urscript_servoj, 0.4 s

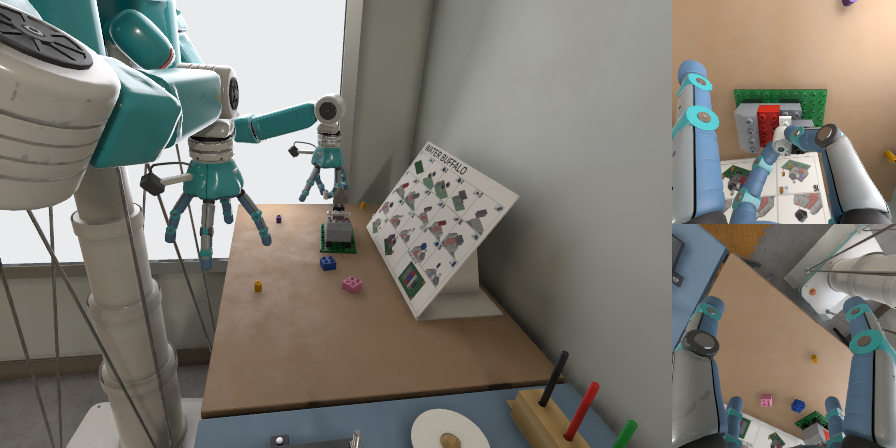R joints 46 53 -71 134 59 -89 -3, 273 -201 203, 0 1 -100, 0 100 1, 126, tips 0 -73 123, 72 0 123, 0 72 123, -72 0 123. L joints 24 0 -4 86 3 -109 -34, 454 207 133, 0 -1 -100, -69 72 -1, 8, tips 0 9 122, 85 0 118, 0 -12 123, -76 0 121. Torso joints 616. Base. Camera 410 -724 478, 7 90 -42, 100 -5 6
servoj([0.8006, 0.9332, -1.2373, 2.3446, 1.0230, -1.5476, -0.0450]) # right
rq_move(0) # right
set_thumb([0.000, -0.073, 0.123]) # right
set_index([0.072, 0.000, 0.123]) # right
set_middle([0.000, 0.072, 0.123]) # right
set_ring([-0.072, 0.000, 0.123]) # right
servoj([0.4225, -0.0068, -0.0771, 1.5055, 0.0585, -1.8989, -0.5922]) # left
rq_move(238) # left
set_thumb([0.000, 0.009, 0.122]) # left
set_index([0.085, 0.000, 0.118]) # left
set_middle([0.000, -0.012, 0.123]) # left
set_ring([-0.076, 0.000, 0.121]) # left
set_torso([0.616])
set_base([0.000, 0.000, 0.0000])

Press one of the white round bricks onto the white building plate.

servoj([0.8007, 0.9332, -1.2371, 2.3439, 1.0238, -1.5473, -0.0457]) # right
servoj([0.4483, -0.0017, -0.0690, 1.4236, 0.0591, -1.8352, -0.5889]) # left
rq_move(255) # left
set_thumb([0.000, -0.018, 0.100]) # left
set_index([0.086, 0.000, 0.117]) # left
set_middle([0.000, 0.028, 0.084]) # left
set_base([0.000, 0.000, -0.0001])
